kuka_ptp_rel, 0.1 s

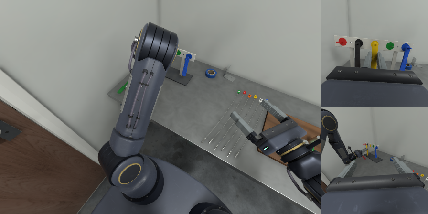R joints 5 -6 3 140 100 51 40, 376 -61 221, 56 83 -7, 83 -56 -5, 110. L joints -15 46 -60 124 -22 -94 -154, 538 363 125, 99 1 16, 1 -100 0, 16. Torso joints 377. Camera 32 39 579, 47 31 -82, 54 -84 0

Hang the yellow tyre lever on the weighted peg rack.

L: PTP_REL {A1 0.08, A2 0.13, A3 0.08, A4 -0.20, A5 0.09, A6 0.08, A7 0.06}
L: GRIP(0.0)
